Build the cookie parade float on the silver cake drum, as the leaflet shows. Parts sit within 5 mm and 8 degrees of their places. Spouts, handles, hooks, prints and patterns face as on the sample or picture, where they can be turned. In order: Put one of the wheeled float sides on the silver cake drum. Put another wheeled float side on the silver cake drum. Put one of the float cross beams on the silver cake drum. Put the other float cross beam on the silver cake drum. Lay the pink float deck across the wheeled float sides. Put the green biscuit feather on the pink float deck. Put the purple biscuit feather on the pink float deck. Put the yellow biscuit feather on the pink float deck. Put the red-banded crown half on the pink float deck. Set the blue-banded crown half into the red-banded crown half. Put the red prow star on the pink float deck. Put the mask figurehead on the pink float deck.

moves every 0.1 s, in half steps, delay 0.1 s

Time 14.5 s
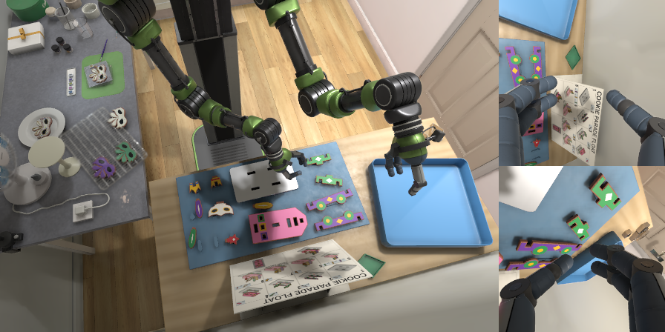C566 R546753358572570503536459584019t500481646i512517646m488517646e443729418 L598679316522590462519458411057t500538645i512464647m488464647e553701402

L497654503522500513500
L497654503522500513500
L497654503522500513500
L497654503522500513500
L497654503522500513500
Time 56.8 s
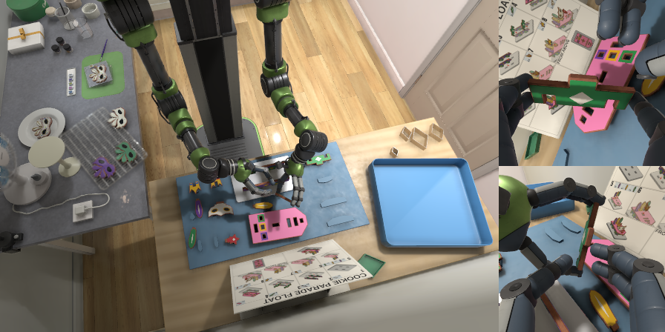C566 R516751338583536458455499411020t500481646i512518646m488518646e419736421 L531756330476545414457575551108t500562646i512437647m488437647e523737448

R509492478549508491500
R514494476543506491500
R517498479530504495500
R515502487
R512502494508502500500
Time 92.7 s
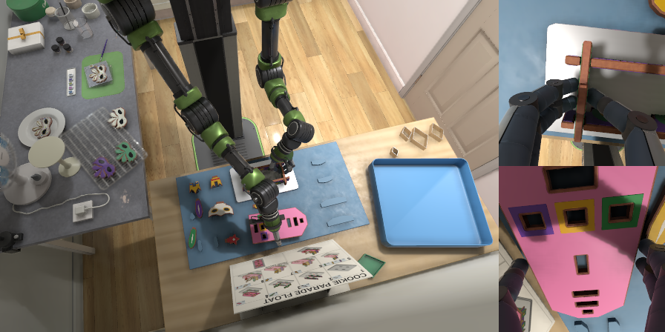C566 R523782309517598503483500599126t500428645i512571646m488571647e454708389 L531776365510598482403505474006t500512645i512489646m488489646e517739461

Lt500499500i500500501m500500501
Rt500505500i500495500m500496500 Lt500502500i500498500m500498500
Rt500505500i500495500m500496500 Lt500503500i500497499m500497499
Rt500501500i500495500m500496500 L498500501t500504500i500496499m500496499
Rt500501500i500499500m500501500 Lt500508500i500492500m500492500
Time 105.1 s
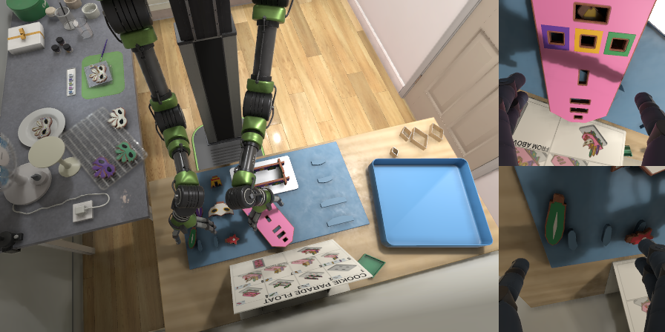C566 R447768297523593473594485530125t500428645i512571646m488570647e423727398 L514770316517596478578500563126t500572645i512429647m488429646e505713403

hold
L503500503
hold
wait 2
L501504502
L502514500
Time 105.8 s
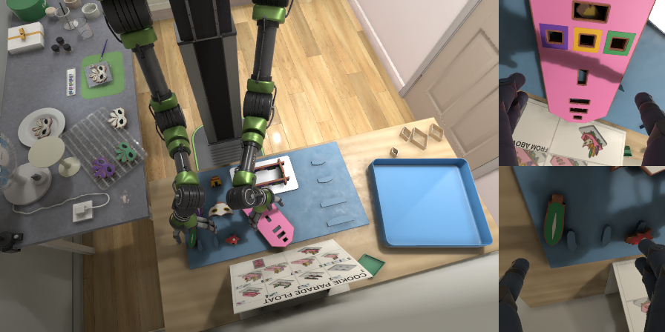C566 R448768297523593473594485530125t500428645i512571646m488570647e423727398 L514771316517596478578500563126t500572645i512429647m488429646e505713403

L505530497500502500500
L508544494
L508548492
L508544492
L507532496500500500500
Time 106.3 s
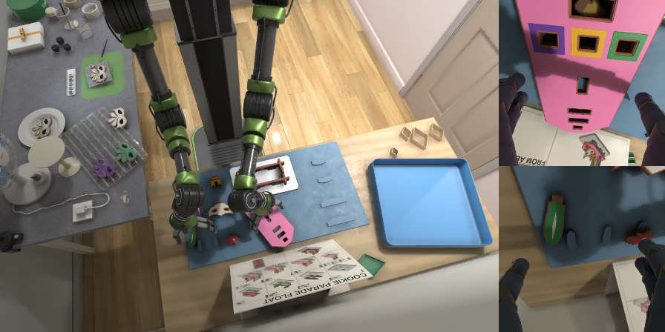C566 R448768297523593473594485530125t500428645i512571646m488570647e423727398 L516778315517596478578500562126t500572645i512429647m488429646e505711401

L506522499
hold
hold
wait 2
Rt500504500i500495500m500497499 Lt500495500i500504500m500505500
Rt500512500i500487500m500489499 L500498502t500494500i500505500
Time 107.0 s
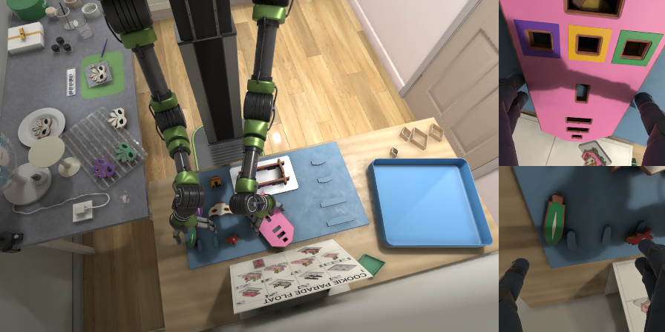C566 R448768297523593473594485530123t500429646i512570647m488569647e423727398 L516781314517596479578500562124t500571645i512430647m488431647e505709399

Rt500512500i500488500m500489500 Li500505500m500505500
Rt500511500i500488500m500489500 Lt500495500i500505500m500505500
Rt500511500i500488500m500488500 Lt500499500i500505500m500505500
Rt500511500i500488500m500489500 Lt500498500i500501500m500501500
Rt500511500i500488500m500488500 Lt500494502i500502501m500503501
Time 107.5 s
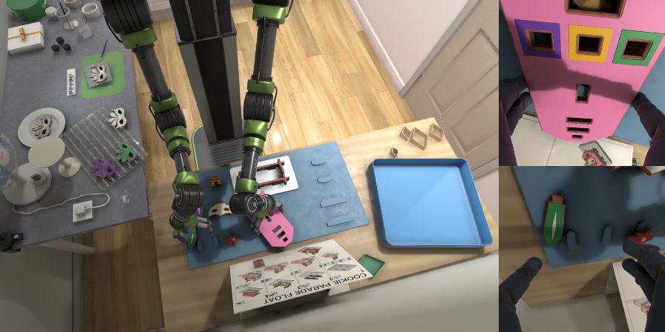C566 R448768297523593473594485530085t500448646i512550647m488551647e423727398 L516781314517596479578500562113t500567645i512436646m488436646e505709399

Rt500511500i500488500m500488500 Lt500491502i500502501m500504501
Rt500511500i500488500m500488500 Lt500493502i500504501
Rt500511500i500488500m500488500 Lt500494501i500506501m500506501
Rt500512500i500488500m500488500 Lm500507501
Rt500505500i500498500m500497500
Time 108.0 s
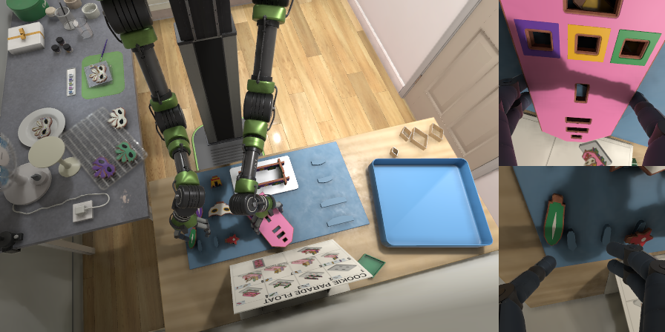C566 R448768297523593473594485530052t500465646i512533647m488534647e423727398 L516781314517596479578500562110t500563646i512436647m488436646e505709399

Rt500505499i500496499m500496499
Rt500504500i500496500m500496500
Rt500503500i500498500m500498500
Rt500506499i500496500m500496500
Rt500501500i500499500m500499500
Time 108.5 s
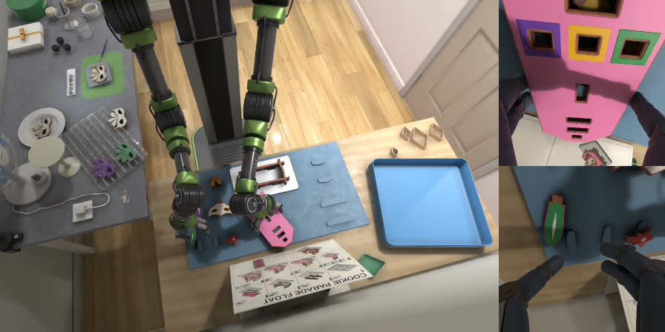C566 R448768297523593473594485530041t500471645i512528646m488529647e423727398 L516781314517596479578500562109t500563646i512437647m488437646e505709399

Rt500504499i500497499m500496499
Rt500500501i500499500m500498500
R500498502500504498500t500503500i500498500m500498500
R497498503497506495500t500499501i500500501m500500501 L501494502
R495500505494512488500t500499500 L501490502
R494500507491518484500 L501484502
R494500507489526477500 L501476504
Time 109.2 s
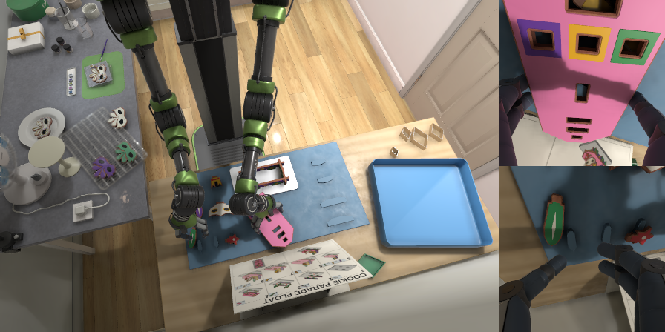C566 R447768297525592470595482526037t500473646i512526647m488527647e422728400 L516781314517596479578500562108t500563646i512437647m488438646e505710399

R494500507488534473500 L499468506500504500500
R494500507487538468500 L500464510500510500500
R494500507487540466500 L499458514500518500500
R494500507489540467500 L500460518500524500500
R494502507489540467500 L500462518500528500500
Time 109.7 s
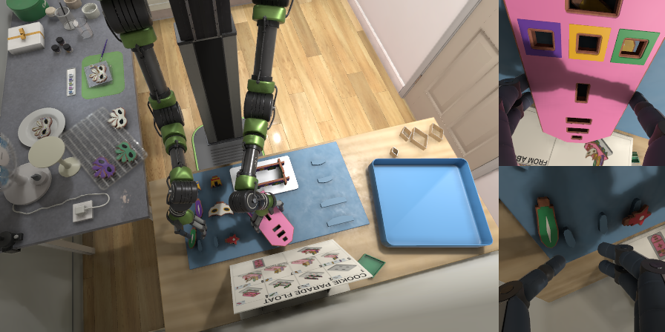C566 R446768297534584456594466507037t500472646i512526647m488527647e419731405 L516775315516596478582500558108t500563646i512437647m488438646e506714404

R496500507492542465500 L500468518500530500500
R496502507494542466500 L500470518500532500500
R496500507494542466500 L498472518498532500500
R494502507495542466500 L500472518498532500500
R496500507495542466500 L499474520500532500500
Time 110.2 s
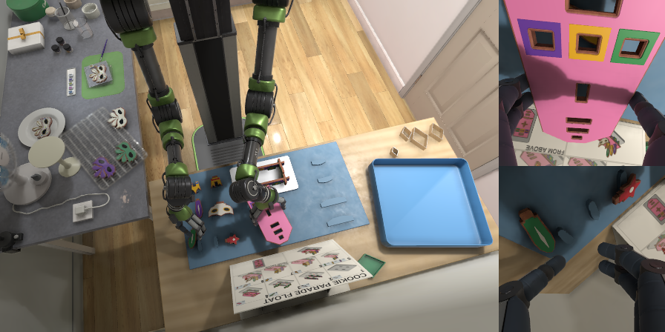C566 R446769298537573442582445484037t500472646i512526647m488527647e416733410 L516769318511596475592500540108t500563646i512437647m488438646e507721412

R496500507497544467500 L499472520500532500500
R496500507497544469500 L499474522500532498500
R497500505499544469500 L499476524500532498500
R497502505499542467500 L499478524500534500500
R497500505501542467500 L498478526500534500500
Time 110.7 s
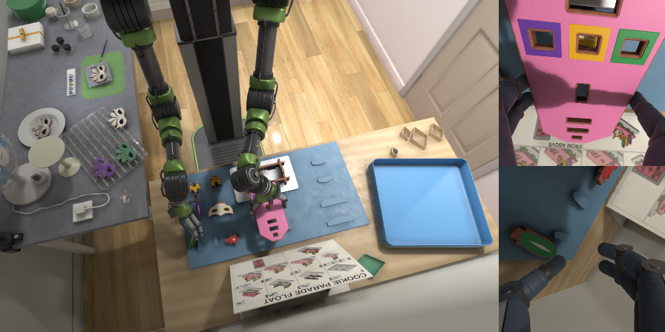C566 R445769298533564430561429464037t500472646i512526647m488527647e415735414 L515765322505596473598500519108t500563646i512437647m488438646e508725419

R497500505501544467500 L498478526500534500500
R499500506503544468500 L498480528498532500500
R499502506505544468500 L498482528500532500500
R499502506505544468500 L500484529500532500500
R497500505507544471500 L499484531500534500500
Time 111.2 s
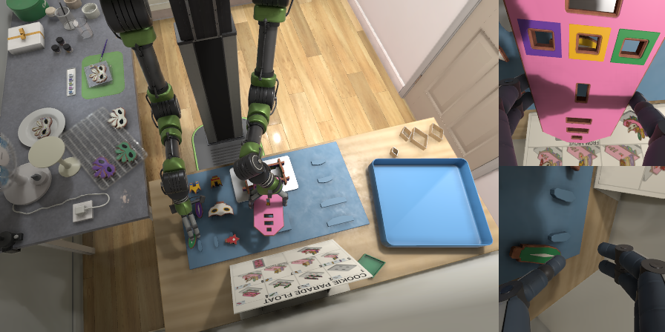C566 R444769299525558423531420449037t500472646i512526647m488527647e414735416 L515761326499596473600500496108t500563646i512437647m488438646e509729426

R497500505507544471500 L497486530498534500500
R499500506509544471500 L497486532500534500500
R499500506509544469500 L497488530500532500500
R499500504509544469500 L497488530500532500500
R497500503511544470500 L497490530500532500500
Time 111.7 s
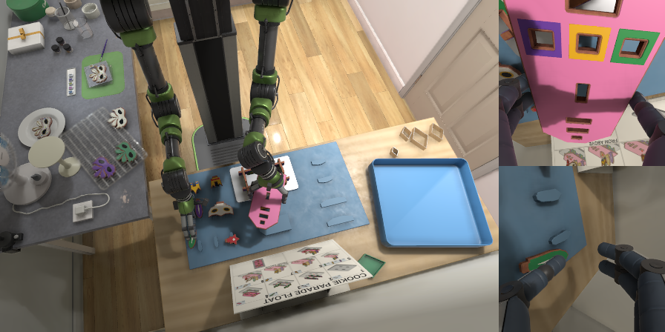C566 R443769299513559420498420441037t500472646i512526647m488527647e414736416 L514759332493596474597500474108t500563646i512437647m488438646e511733433

R497500503513544470500 L497490532500534500500
R497498503513544472500 L499490533500534500500
R497498503515544473500 L499492533500534500500
R499498504515542473500 L497492532500532502500
R499500504517542471500 L497492532498532501500
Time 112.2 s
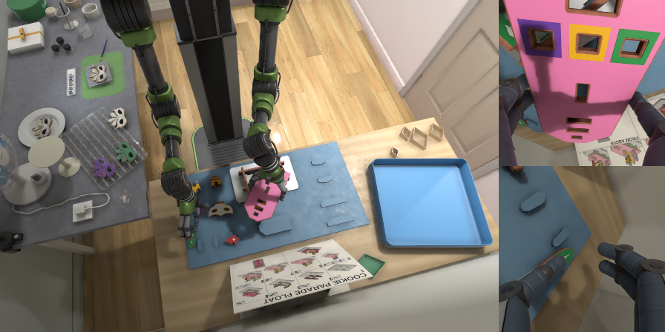C566 R443770300501564423465428440037t500472646i512526647m488527647e415735414 L513758338488596476588500453108t500563646i512437647m488438646e513735440

R497500503516542473500 L497494532498532500500
R498500501518544473500 L497494532500534500500
R498498501518544473500 L497496532500534500500
R498498501520544474500 L497496532500534500500
R498498501522542474500 L497498532500532500500
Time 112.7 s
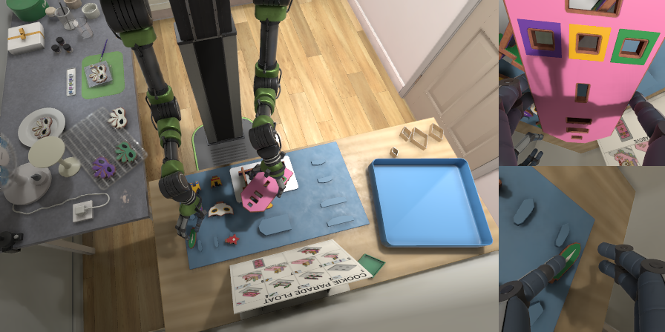C566 R442770300492573432436444447037t500472646i512526647m488527647e415734411 L513757344482596479576500435108t500563646i512437647m488438646e514737447

R498500501522542474500 L497498532500532500500
R498500501524542475500 L497498532500532500500
R498500501524542477500 L497500532500534500500
R498500501526542477500 L497500532500534500500
R498500501528540478500 L497502530500534500500
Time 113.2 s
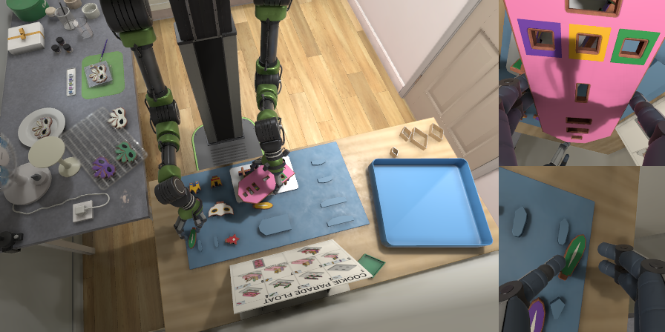C566 R442771300488584448415464461037t500472646i512526647m488527647e415732405 L512757349478596484560500420108t500563646i512437647m488438646e515738452

R498500500530540478500 L497504530500532502500
R498500500530540478500 L495506530500532502500
R496500499531540481500 L497510530500532500500
R496500499531538481500 L497514530500532500500
R496500499533538481500 L496516528498532500500
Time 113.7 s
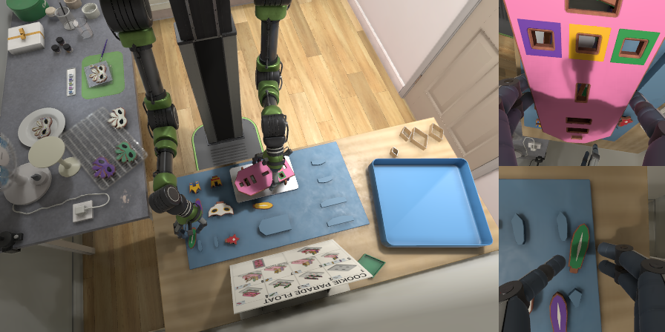C566 R441771300489594469403483481037t500472646i512526647m488527647e415728398 L511759355475596489541500409108t500563646i512437647m488438646e516739457

R498500500535536481500 L496524528500528500500
R498502500537536484500 L497530524500524500500
R496502499534530487500 L498530518500516500500
R498506500529526490500 L499526512
R498508500520516492500 L501518506
